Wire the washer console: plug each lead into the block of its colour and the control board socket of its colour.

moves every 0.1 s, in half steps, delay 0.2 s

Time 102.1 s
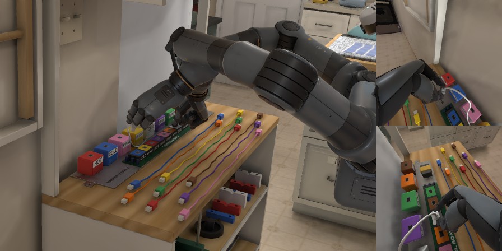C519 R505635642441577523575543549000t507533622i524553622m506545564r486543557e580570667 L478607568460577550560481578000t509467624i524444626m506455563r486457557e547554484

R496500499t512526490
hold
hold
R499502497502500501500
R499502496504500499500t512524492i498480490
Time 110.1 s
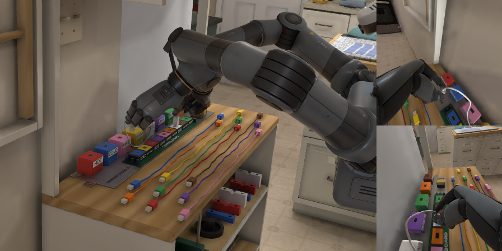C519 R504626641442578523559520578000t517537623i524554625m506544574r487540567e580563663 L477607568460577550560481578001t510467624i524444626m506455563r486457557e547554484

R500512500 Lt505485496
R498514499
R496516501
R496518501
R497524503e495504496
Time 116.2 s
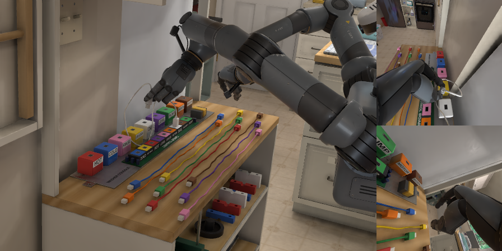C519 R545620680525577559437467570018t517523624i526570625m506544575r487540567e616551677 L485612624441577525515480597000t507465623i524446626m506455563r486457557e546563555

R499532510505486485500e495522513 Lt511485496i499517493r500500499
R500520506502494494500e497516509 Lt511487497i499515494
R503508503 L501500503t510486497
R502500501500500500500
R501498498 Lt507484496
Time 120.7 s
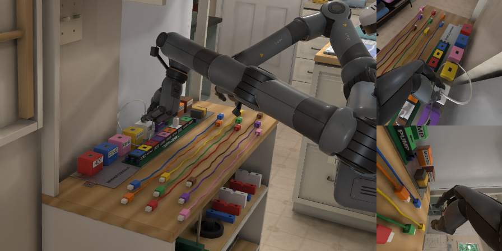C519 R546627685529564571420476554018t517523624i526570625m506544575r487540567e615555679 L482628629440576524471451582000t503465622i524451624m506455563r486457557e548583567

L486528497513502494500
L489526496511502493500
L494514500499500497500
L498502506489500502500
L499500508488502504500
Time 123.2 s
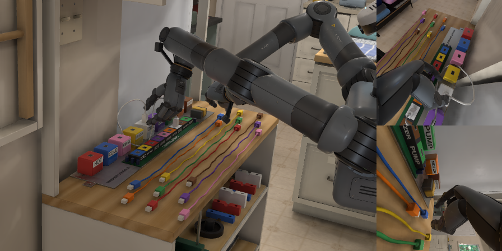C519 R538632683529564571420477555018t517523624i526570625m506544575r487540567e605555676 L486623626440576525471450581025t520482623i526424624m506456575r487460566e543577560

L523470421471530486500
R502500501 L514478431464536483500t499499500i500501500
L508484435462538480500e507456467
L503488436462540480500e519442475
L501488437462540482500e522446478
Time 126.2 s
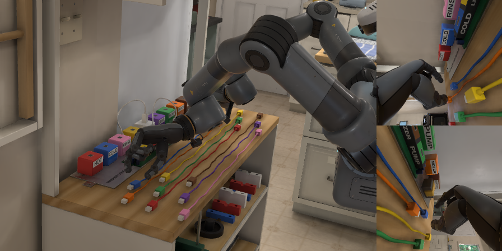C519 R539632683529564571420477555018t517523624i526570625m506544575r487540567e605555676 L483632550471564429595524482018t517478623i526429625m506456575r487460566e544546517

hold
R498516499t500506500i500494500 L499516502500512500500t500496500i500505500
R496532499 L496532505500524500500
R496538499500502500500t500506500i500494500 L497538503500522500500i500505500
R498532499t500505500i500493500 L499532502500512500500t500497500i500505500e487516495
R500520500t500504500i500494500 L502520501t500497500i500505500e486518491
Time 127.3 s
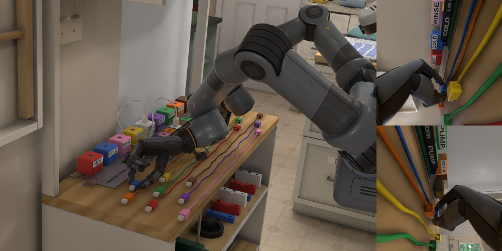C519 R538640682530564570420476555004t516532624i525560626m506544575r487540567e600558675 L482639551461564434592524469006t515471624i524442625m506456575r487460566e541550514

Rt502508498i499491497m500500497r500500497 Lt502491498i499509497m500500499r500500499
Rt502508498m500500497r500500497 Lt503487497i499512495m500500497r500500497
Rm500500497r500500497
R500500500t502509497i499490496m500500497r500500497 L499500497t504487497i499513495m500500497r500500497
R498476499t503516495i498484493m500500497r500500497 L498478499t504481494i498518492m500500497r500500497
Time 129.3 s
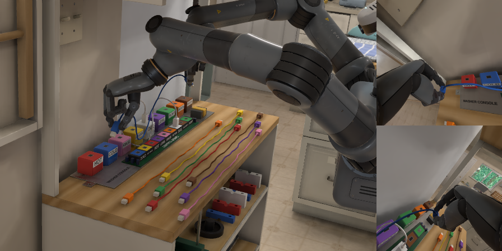C519 R507603647487595529510472595002t515533623i524558625m506545563r486543556e585545652 L467602547487599507598512518001t512468623i524445625m506455563r486457556e553552478

R456510389482532545500e455508423 L483506462543486492500
R457512386482532545500 L485508463542484494500
R460520384483530543500 L488510466541486493500
R462526383484528541500 L492512468539486492500
R467534383484528539500t506518494 L493514470537488492500
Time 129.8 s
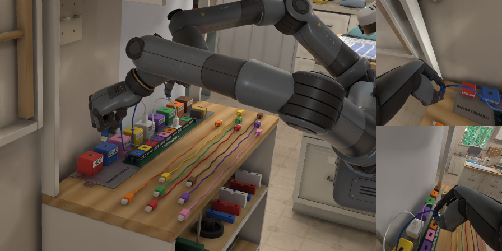C519 R495604619461589523542495590002t515533622i524558625m506545563r486543556e575547635 L463603539491591540595496531001t511468623i524445625m506455563r486457556e557558468

R473542384486526535500 L498514474534490493500
R477556397490516524500 L501512479525492496500
R482564413493506513500 L503510486511496498500
R488562443 L502508494
R493554472
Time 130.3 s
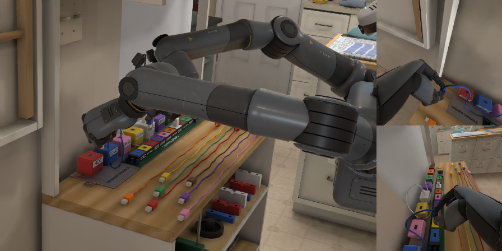C519 R487616589442578525559519578002t515533623i524558625m506545563r486543556e565560613 L462606533491577564591481536001t511468623i524445625m506455563r486457556e562566460

R497534490t506517495i498481492
R501514498t506511497i499487495 L502500501
Rt505508499i499491497
Rt504508498
hold
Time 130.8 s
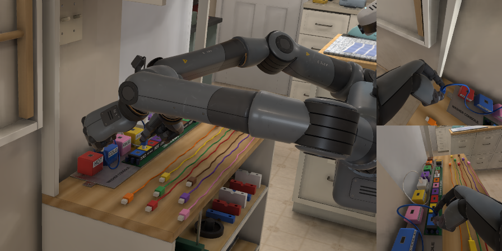C519 R486626583442577524559520578003t517532623i524558625m506545563r486543556e562568605 L462607533491576564591480536001t511468623i524445625m506455563r486457556e563566460

R499500502t502510497
R492506506500498500500 Lt509478493
R483514511501496498500
R481516512
R486516510503498499500
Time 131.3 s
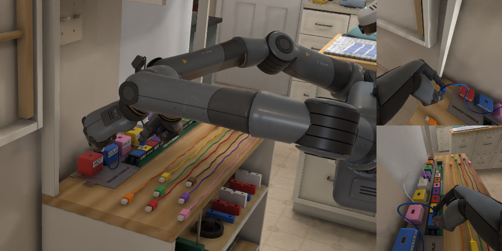C519 R484627584442578523558520579003t517532623i525558625m506545563r486543556e562569606 L462607533491576564591480536001t512468623i524445625m506455563r486457556e563566460

R492512506502498501500
R497508501
R500506500
R502508501497502501500
R501508503496504501500
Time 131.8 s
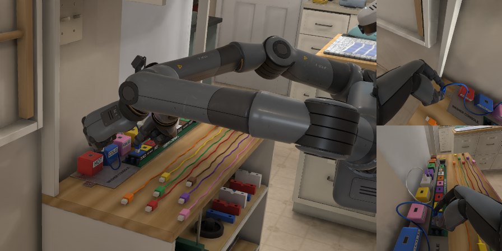C519 R482630586441578523557519580003t517532623i525558625m506545563r486543556e561572605 L462607533491577564591480536002t512468623i524445625m506455563r486457556e563566460

R501508503493504502500i499490496
R499510502497502501500t502512496i499488495
R496512499503502499500t502514495i499486494
R496512499501502498500t502516495i499484494
R499510502493502502500t502518494i499482492
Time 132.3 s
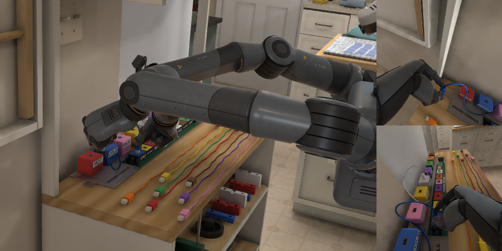C519 R482631586441577523559522577003t518532623i524558625m506545563r486543556e561573606 L463606533491577564591480536002t512468623i524445625m506455563r486457556e563566460

R499508502t502520493i498480491
R498502499501500498500 L499500502
hold
hold
hold
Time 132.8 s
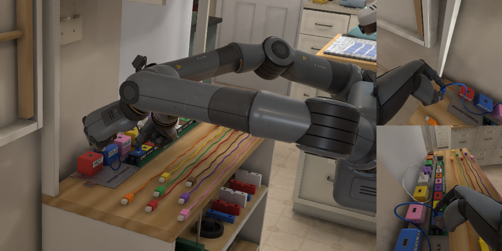C519 R482632586441578523560523576002t515533623i524558624m506545563r486543556e561573606 L463607533491577564591480536002t512468623i524445625m506455563r486457556e563566459

hold
R499504502496506501500t505523492i498478490
R497506501491514501500t506527490i498474487
R497506501489516502500t507528489i498474486
R497508501486518504500
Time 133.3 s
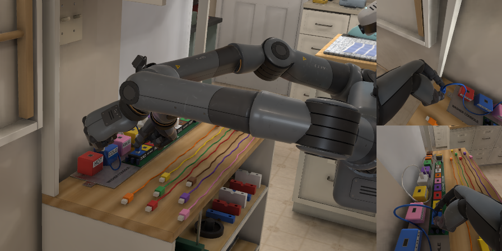C519 R482631586441578523562525574002t515533623i524557624m506545563r486543556e561573606 L463606532491576564591480536002t512468623i524445625m506455563r486457556e563566459

R494512504482520504500
R494516506478522507500
R495520507478514507500
R499524508483504505500
R501526504
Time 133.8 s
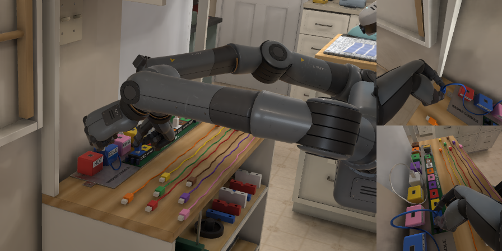C519 R481632587441578522572539557001t513533623i524556624m506545563r486543556e560575608 L463606532491576564591480536002t512468623i524445625m506455563r486457556e563566459

R500526500499500496500t507528489i498475487
R498526495509500493500
R494526492513500492500
R492526493513500492500
R490514499
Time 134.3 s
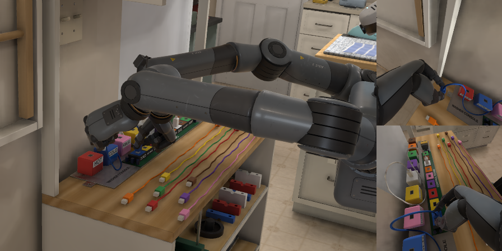C519 R482634587441578521573540556000t510533622i524554623m506545563r486543556e560574611 L463606533491577564591480536002t512468623i524445625m506455563r486457556e563566459

R494514504498500499500
R492514510490500503500
R494514511485500505500
R499512510488498504500
R499502504498500499500t513527490
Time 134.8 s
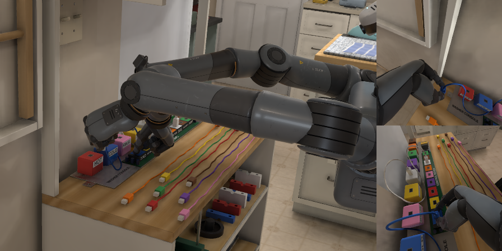C519 R481635587441578522573539556000t508533622i524553623m506545563r486543556e559578608 L463606532491576564591480536002t512468623i524445625m506455563r486457556e563566459

R498492495510500495500
R496490494510500495500
hold
hold
hold
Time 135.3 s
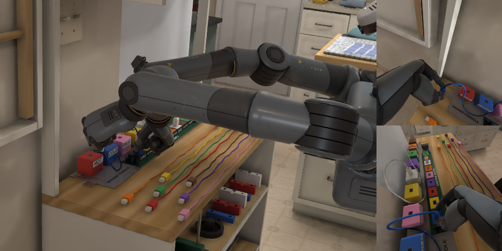C519 R481635587443579522574537556000t508534622i524554624m506545563r486543556e559577608 L462607533491577564591480536002t512468623i524445625m506455563r486457556e563566460

R501496498502500501500t513525490i498477487
R501500496504500501500t513523492i498479489
Rt513522493i498480490
Rt513521493i498481490
R501500496t513520493i499481491 L501500498
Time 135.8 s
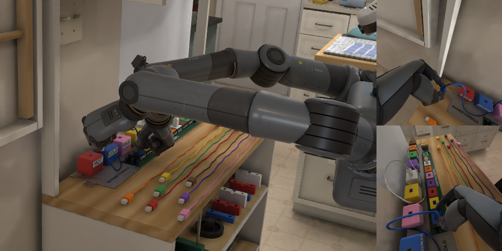C519 R481635586443578524574537557000t509534622i524554624m506545563r486543556e560578607 L462606533491577564591480536002t512468623i524445625m506455563r486457556e563566460

Ri499482491
Rt512519493
Rt509515496i499486494
Rt503505499i500495498
Rt500499500i500501500
Rt500499500i500501500
R501500498t500498500i500501500 L499500502
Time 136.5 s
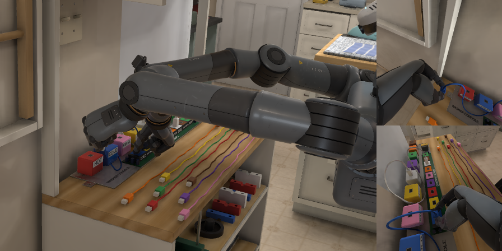C519 R481635586442578524574537557001t510533623i524555624m506545563r486543556e560577607 L462606533491577564591480536002t512468623i524445625m506455563r486457556e563566459

Rt500498500i500502500
Rt502495500i501506500m500500502r500499502
Rt505496500i501508500m500499505r500499505
R501502498501500498500t505498501i501509501m500500506r500498506
R500502500t505500501i501509502m500500506r500498506
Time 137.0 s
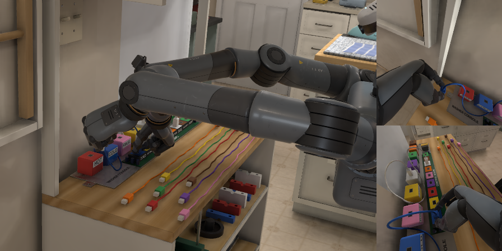C519 R481635586442578524573537557006t510529623i525558624m506545564r486542557e560577607 L462606533491577564591480536002t512468623i524445625m506455563r486457556e563566460

R499500502501498498500i501508502m500500506r500499505
R499490502505492498500i501508502m500499505r500500504
R499480502512484496500i501508502
R499472502517480495500i500502501
R500470500517480493500i500497500
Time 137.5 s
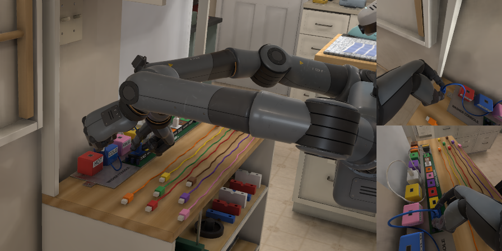C519 R481633586443579523571534561012t516527624i525569625m506544574r487540566e560576606 L462607533491577564591480536002t512468623i524445625m506455563r486457556e563566459

R498470499517480493500i500495499
R498474499515480495500 L500500500
R500484500510488497500
R499494502503496499500
hold
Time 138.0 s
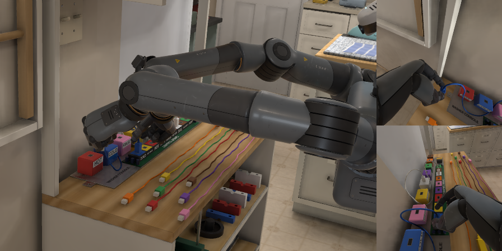C519 R481627586442578524561521577011t516527624i525566625m506544574r487540566e561572604 L462607533491577564591480536002t512468623i524445625m506455563r486457556e563566460

hold
Rt501503500i500498500
R500500500t501505500i500496500
R498504499t500505500i499496500
R498506499t500505500i500495500
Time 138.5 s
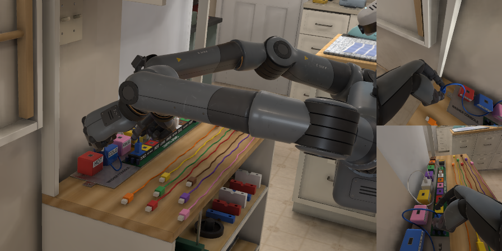C519 R481626586442578524559520578009t517529624i525564625m506544574r487540566e562572604 L462607533491577564591480536002t512468623i524445625m506455563r486457556e563566460

R500508500t500504500i500495500
R500510500t500504500i500495500
R498514499t500503499i500497499
R498516499t501512496i499489496m500500498r500500498
R499514502t500503499i500497499m500500501r500500501
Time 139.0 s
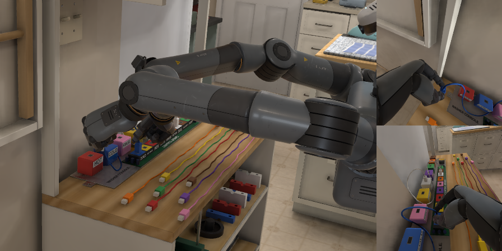C519 R480629586442578524559520578000t517536624i524557625m506544574r487540566e561573603 L462607533491577564591480536002t512468623i524445625m506455563r486457556e563566460

R501512504t501509497i499490496m500500499r500500499
R501514503t502517493i499483492m500500497r500500497
R504516501t502523490i498478489r500500497
R503516497t502522491m500500497r500500497
R502516494m500500497r500500497
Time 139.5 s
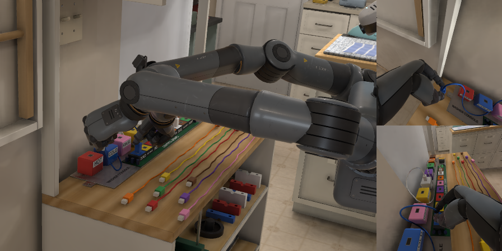C519 R480630587442577524559521578000t518539622i524554624m506544571r487540563e561574604 L463606533491576564591480536002t512468623i524445625m506455563r486457556e563566460

R500516494t502520492i498480490m500500497
R496516492499498497500t502518493i499482491m500500497r500500497
R496516494t502516494i499484493m500500497
R497514497t501514495i499485494m500500497r500501497
R499506497t501513495i499487494m500500497
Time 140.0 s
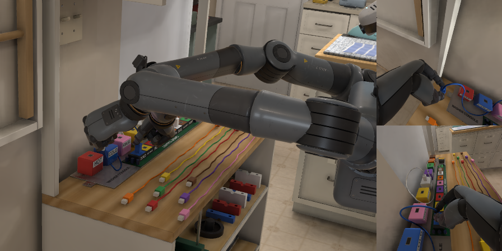C519 R480630586441577525559520578000t517539622i524554624m506544567r487540559e561574603 L463606533491577564591480536002t512468623i524445625m506455563r486457556e563566460

R501498496t501512496i499488495m500501498 L498502499
R503496497t501510497i499489496r500501499
Rt501508497i499490496m500501499
Rt501507498i499491497r500501499
R503498499t501505498i500493497
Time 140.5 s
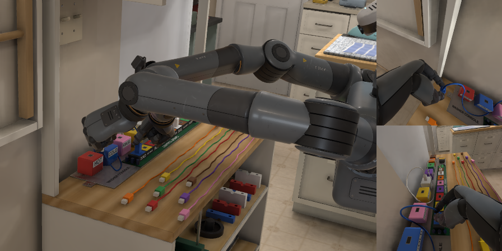C519 R480630586442578524559520578000t517539623i524555625m506545564r487542557e561573604 L462607533491577564591480536002t512468623i524445625m506455563r486457556e563566459

Rt501504499i500494498
Rt500501500i500498499m500499503r500499502
Rt500494501i500505500m500498507r500499505
Rt500490500i501510500m500500506r500500507
Rt500489500i501510500m500499508r500500507
Rt500493500m500500506r500499505
Rr500499503
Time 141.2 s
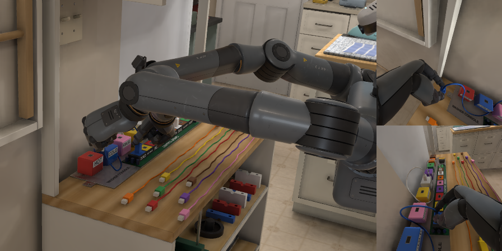C519 R480629586442578523559520578001t517534623i525559624m506544569r487542561e561573604 L462607532491577564591480536002t512468623i524445625m506455563r486457556e563566459

Rr500499502
R500498500
R500488500
R502478501
R502482501
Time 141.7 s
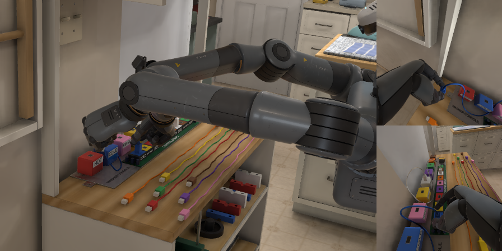C519 R480628586442578523559520578011t517527623i525566625m506544575r487540567e561573604 L462607532491577564591480536002t512468623i524445625m506455563r486457556e563566459

hold
R500498500
hold
Rt500496500i500504500
R502496501
R504490499t500496500
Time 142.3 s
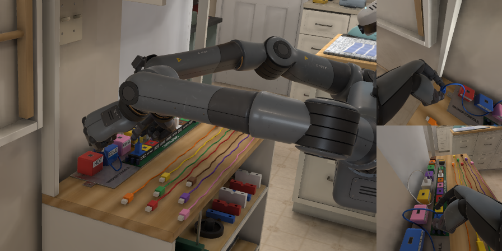C519 R481626586442578523559520578012t517526623i525567625m506544575r487540567e562572604 L462607533491577564591480536002t512468623i524445625m506455563r486457556e563566459

R520484498
R536482500
R559476514
R575472533501498496500
R581470552506488483500
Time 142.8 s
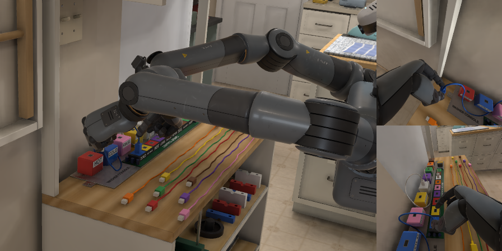C519 R486623586442578523559520578017t517523623i526570625m506544575r487540567e563567607 L462607532491576564591480536002t512468623i524445625m506455563r486457556e563566459

R581472564514478467500e538436566 L502498507500498500500
R573476570517472457500e544436549 L505494529500490500500t509477493
R564482571518470455500e549440536 L510490556500482500500
R556488575518470455500e544454539 L515488586498468499500e470456549
R552492575518468455500e535470544 L518492601498454499500
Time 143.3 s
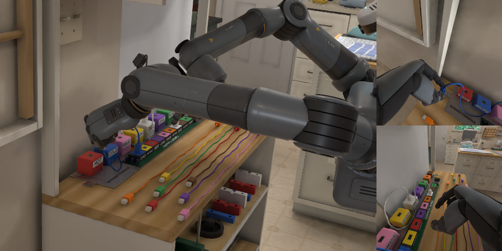C519 R507615600456587522546500589017t517523623i526570625m506544575r487540567e571549625 L463606536488576564589480540002t512468623i524445625m506455563r486457556e562565460

R546496575518468455500e533478545 L514494600497446501500
R542498574518468455500 L511500589497444501500
R539500571520468456500 L509506577499442502500
R534504571519470458500 L508510568500442500500
R532508573519470458500 L505520563500442500500
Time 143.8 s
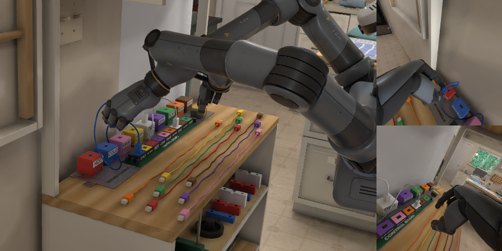C519 R522614622488595530506471596017t517523623i526570625m506544575r487540567e583540639 L466605563460577550560480578002t513468624i524445625m506455563r486457556e549550486

R530510572517468457500 L505528559500444500500
R527512569517468457500 L503542552500452500500
R525516568517468457500 L500552542499462502500
R523520567519468458500 L500554525499480502500
R521524567519468458500 L500548513500494500500e490514528
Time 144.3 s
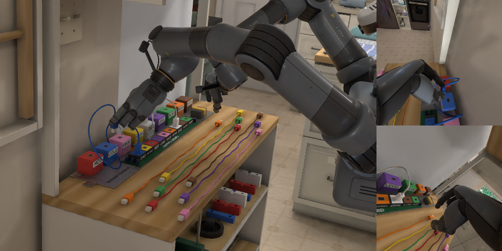C519 R531617642513588545465462585017t517523623i526570625m506544575r487540567e591539649 L466615577442577527518480596002t513468624i524445625m506455563r486457556e540551516

R518528564517468457500 L499528502
R515532560517468457500 L500510500
R511538553516470461500
R508540543514474467500
R507540530510482476500e490518511
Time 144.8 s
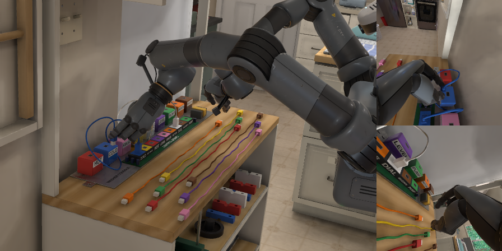C519 R535625660528571564428471563017t517523623i526570625m506544575r487540567e594540655 L466622579441577525515480597002t513468624i524445625m506455563r486457556e539553520

R503538516507490487500e486524516
R502524507
R501508503500498500500
R500498500
hold
